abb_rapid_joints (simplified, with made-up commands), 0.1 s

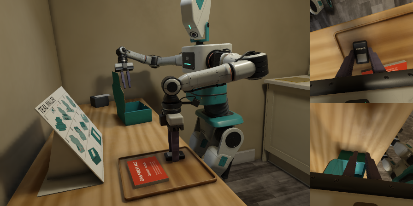R joints 83 53 -64 83 -77 102 -67, 498 -279 162, -5 34 -94, -99 -16 0, 24. L joints 92 83 -100 92 -90 82 5, 401 523 18, 0 0 -100, 6 100 0, 41. Torso joints 359. Base. Camera 591 1208 393, -18 -95 -24, -98 20 -6
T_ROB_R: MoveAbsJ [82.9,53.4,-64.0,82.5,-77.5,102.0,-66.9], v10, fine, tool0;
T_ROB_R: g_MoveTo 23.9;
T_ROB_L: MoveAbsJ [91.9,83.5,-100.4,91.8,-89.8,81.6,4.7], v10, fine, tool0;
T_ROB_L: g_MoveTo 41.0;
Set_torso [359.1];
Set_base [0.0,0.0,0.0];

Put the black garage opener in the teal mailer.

T_ROB_R: MoveAbsJ [82.9,53.5,-64.0,82.6,-77.5,102.0,-66.9], v10, fine, tool0;
T_ROB_L: MoveAbsJ [93.4,83.9,-98.7,92.5,-89.7,84.7,5.0], v80, fine, tool0;
T_ROB_L: g_MoveTo 31.0;
Set_base [0.0,0.1,0.0];
